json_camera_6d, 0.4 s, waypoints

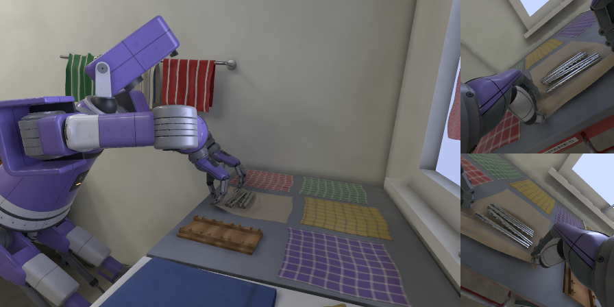R -44 143 950, -6 98 21, 96 11 -26, 0, tips 15 42 124, 22 53 126, 2 47 125, -12 47 121. L 7 119 1140, 14 98 15, -95 9 29, 39, tips 15 -20 124, 21 -75 126, 4 -74 125, -12 -75 122. Base. Camera 1157, 6 -98 -21
{"right": {"position": [-0.044, 0.143, 0.950], "rotation": [0.272, -0.187, 0.944, 0.961, 0.110, -0.255], "gripper": 0.000, "thumb": [0.015, 0.042, 0.124], "index": [0.022, 0.053, 0.126], "middle": [0.002, 0.047, 0.125], "ring": [-0.012, 0.047, 0.121]}, "left": {"position": [0.007, 0.119, 1.140], "rotation": [-0.273, 0.187, -0.944, -0.952, 0.089, 0.293], "gripper": 0.039, "thumb": [0.015, -0.020, 0.124], "index": [0.021, -0.075, 0.126], "middle": [0.004, -0.074, 0.125], "ring": [-0.012, -0.075, 0.122]}, "base": [0.000, 0.000, 0.000]}

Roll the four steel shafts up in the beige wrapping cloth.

{"right": {"position": [-0.043, 0.144, 0.950], "rotation": [0.272, -0.181, 0.945, 0.961, 0.102, -0.257], "gripper": 0.000, "thumb": [0.019, 0.070, 0.110], "index": [0.020, 0.034, 0.118], "middle": [0.005, 0.038, 0.121], "ring": [-0.012, 0.047, 0.122]}, "left": {"position": [0.004, 0.120, 1.143], "rotation": [-0.273, 0.187, -0.944, -0.954, 0.075, 0.291], "gripper": 0.046, "thumb": [0.014, -0.014, 0.125], "index": [0.021, -0.075, 0.126], "middle": [0.004, -0.075, 0.125], "ring": [-0.012, -0.075, 0.121]}, "base": [0.000, 0.000, 0.000]}
